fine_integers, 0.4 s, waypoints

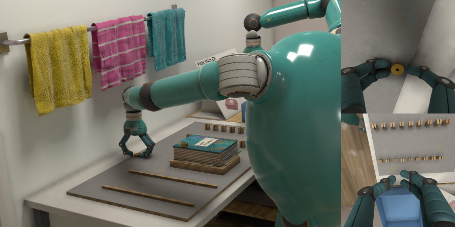R 457 -266 225, 0 1 -100, 94 34 0, 8, tips 0 -13 145, 12 13 147, -12 12 146. L 611 209 12, 0 2 -100, 85 53 1, 34, tips 0 26 129, 12 -25 131, -12 -25 131. Base. Camera -927 1153 655, 78 -57 -26, -60 -80 -7
45654,-26553,22547,-17953,-25698,-123,849,0,-1325,14508,1151,1261,14659,-1151,1207,14645,61068,20894,1168,-15230,-27404,-242,3352,0,2570,12933,1151,-2509,13071,-1151,-2475,13082,0,0,0

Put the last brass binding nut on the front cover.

45656,-26548,22568,-17952,-25698,-122,869,0,-1350,14515,1151,1234,14674,-1152,1244,14658,61073,20910,1188,-15229,-27407,-242,2311,0,2073,12938,1151,-1829,13069,-1151,-1805,13084,-1,17,3
